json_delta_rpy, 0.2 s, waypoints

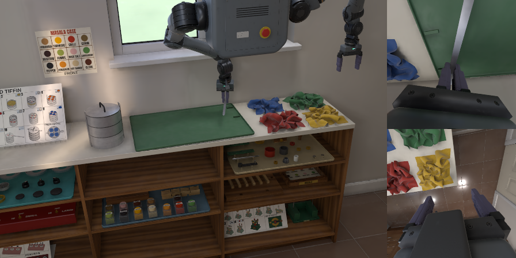R 167 -627 1126, 0 0 -100, 0 -100 0, 94. L 404 -32 928, 17 -6 -98, 33 94 0, 11. Base. Camera -1623 566 1822, 87 -17 -45, -22 -98 -4

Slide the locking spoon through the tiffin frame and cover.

{"right": {"position": {"x": -0.2, "y": 0.1, "z": -0.3}, "rotation": {"roll": 0.0, "pitch": 0.1, "yaw": 0.0}}, "left": {"position": {"x": -13.3, "y": 89.8, "z": 26.9}, "rotation": {"roll": 0.5, "pitch": 0.2, "yaw": -14.2}, "grip": 0.00}, "base": {"forward": 0.1, "left": -0.2, "turn_left": 0.0}}
